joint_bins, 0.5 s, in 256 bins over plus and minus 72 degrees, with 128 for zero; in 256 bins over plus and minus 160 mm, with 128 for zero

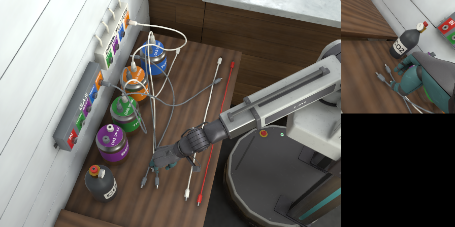R joints -54 74 79 -17 -33 22, 458 530 866, 10 5 -99, 74 67 11, 27, tips 15 26 122, 24 69 123, 7 68 123, -8 31 78, -18 32 70. Torso joints 709. Base. Camera 177 926 2155, 26 -42 -87, -85 -53 0

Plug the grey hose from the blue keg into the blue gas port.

130 120 125 145 137 128 75 128 128 128 128 128 128 128 128 128 128 128 128 128 128 128 128 128 128 128
